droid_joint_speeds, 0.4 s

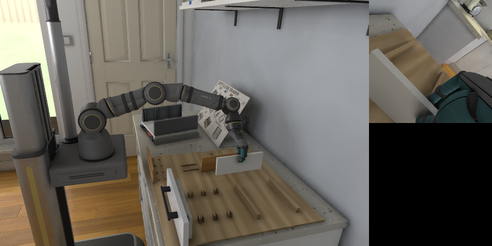R joints -1 64 -23 44 -17 69 87, 621 -186 107, 0 0 -100, 0 -100 0, 5, tips 13 30 104, 17 47 106, 4 48 105. Torso joints 495. Base. Camera 167 -1020 627, 23 90 -37, 97 -25 2

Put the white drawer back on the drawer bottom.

[0.00, -0.01, 0.00, 0.01, 0.00, 0.00, 0.00, 1.00, 0.000, 0.000, 0.000, 0.000, 0.000, 0.000, 0.000, 0.000, 0.000, 0.000, 0.000, 0.000, 0.000]
